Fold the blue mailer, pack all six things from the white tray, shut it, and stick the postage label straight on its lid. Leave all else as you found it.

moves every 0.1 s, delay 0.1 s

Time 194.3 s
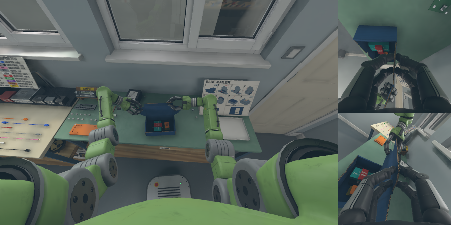C556 R504653372407531521496434575000t519498645i518512648m482504645r482490647e553623282 L448672374568573504494500600000t518507647i518493646m482492647r482506646e431619299

R501515493542500503500 L500499500r500486493
R501516494542500503500
R500517496541500503500
R500516498539500502500
R500515500535500502500
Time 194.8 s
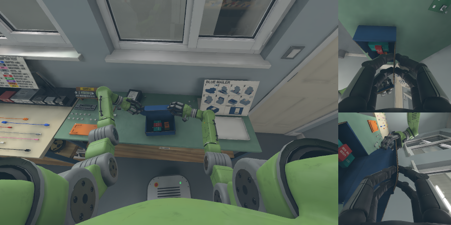C556 R504659369406504535500401511000t519497645i518511648m482505646r482492646e553634274 L448672374568573504494500600000t518507647i518493647m482493647r482507646e431619299

R500513501529500502500m500484492r500515493
R500510501522500501500
R500507501516501501500
R500505500509501500500
R500503499504500500500
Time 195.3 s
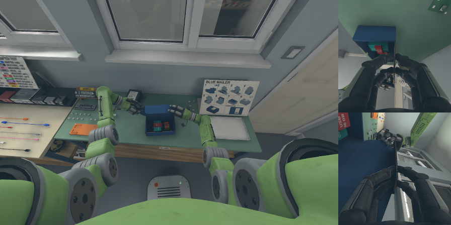C556 R504663369407485533503407464000t519497646i518510648m482506646r482492646e554637281 L448672374568573504494500600000t518507647i518493647m482493647r482507646e431618299

hold
hold
hold
R500501499496500499500t500505498i500489496m500491496r500507497
R500499499492500499500t500499500i500499500m500499500r500500501
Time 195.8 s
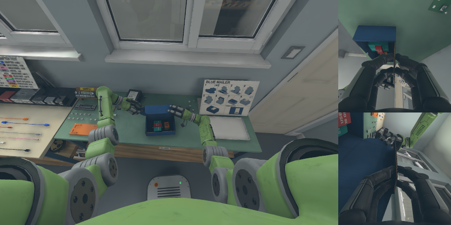C556 R504663369407484532503408461000t518497646i518510648m482506646r482492646e554637282 L448672374568573504494500600000t518507647i518493647m482493647r482507646e431619299

R500497498485500499500i500501500m500501500r500499500
R500495497480500499500t500498500i500501500m500501500r500498500
R500493497476500498500t500498500i500501499m500501499r500498499
R501492498476499498500t500497500i500501499m500501499r500497500
R509492496479500499500t500490500i500506498m500508499r500492500
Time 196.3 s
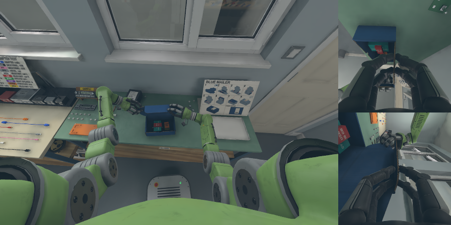C556 R504661369407497535500400491005t518494646i518515648m482510647r482490646e553636275 L448672374568573504494500600000t518507647i518493647m482493647r482507646e431618299

R519492493481500499500t500486501i500509498m500513500r500488501
R534489488479500499500i500508498m500511500r500491500
R544484487479498498500i500505498m500505500
R541486491489494495500t500498500i500501500
R531491499504488491500i500497501
